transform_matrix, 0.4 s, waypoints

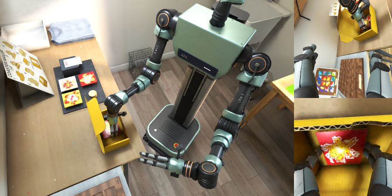R 560 -224 21, 14 -7 -99, 47 88 1, 107, tips 0 -63 146, 12 62 147, -12 61 148. L 626 97 262, 27 -90 -34, -47 19 -87, 126, tips 0 75 145, 12 -74 147, -12 -74 146. Base. Camera 853 191 1028, -49 -31 -82, -62 78 7
right matrix: -0.872 0.468 0.144 0.560 0.463 0.884 -0.068 -0.224 -0.159 0.007 -0.987 0.021; gripper: 0.107; thumb: 0.000 -0.063 0.146; index: 0.012 0.062 0.147; middle: -0.012 0.061 0.148
left matrix: -0.843 -0.465 0.268 0.626 -0.389 0.185 -0.902 0.097 0.370 -0.866 -0.337 0.262; gripper: 0.126; thumb: 0.000 0.075 0.145; index: 0.012 -0.074 0.147; middle: -0.012 -0.074 0.146
base: 0.000 0.000 0.000

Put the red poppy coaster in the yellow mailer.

right matrix: -0.881 0.452 0.141 0.561 0.443 0.892 -0.096 -0.223 -0.169 -0.022 -0.985 0.053; gripper: 0.114; thumb: 0.000 -0.066 0.146; index: 0.012 0.065 0.147; middle: -0.012 0.065 0.148
left matrix: -0.843 -0.466 0.268 0.627 -0.389 0.185 -0.902 0.098 0.371 -0.865 -0.337 0.262; thumb: 0.000 0.075 0.146; middle: -0.012 -0.074 0.147
base: 0.000 0.000 0.001
